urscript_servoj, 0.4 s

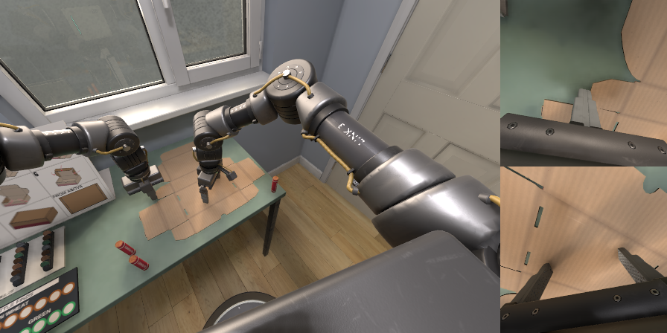R joints 97 0 -122 81 -53 9 116, 558 -16 816, 7 10 -99, -84 54 0, 110. L joints 96 16 -122 77 -64 12 -10, 588 199 816, -1 4 -100, 30 -95 -4, 0. Torso joints 693. Base. Camera 121 -24 1388, 64 -22 -74, -32 -95 0
servoj([1.6883, 0.0010, -2.1305, 1.4059, -0.9195, 0.1536, 2.0216]) # right
rq_move(1) # right
servoj([1.6757, 0.2717, -2.1300, 1.3513, -1.1153, 0.2020, -0.1754]) # left
rq_move(255) # left
set_torso([0.693])
set_base([0.000, 0.000, 0.0000])

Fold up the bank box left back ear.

servoj([1.6633, -0.0032, -2.1440, 1.3831, -0.9042, 0.1468, 2.0063]) # right
rq_move(0) # right
servoj([1.7007, 0.3697, -2.0522, 1.4315, -1.0410, 0.2032, -0.1877]) # left
set_torso([0.692])
set_base([0.000, 0.000, 0.0003])
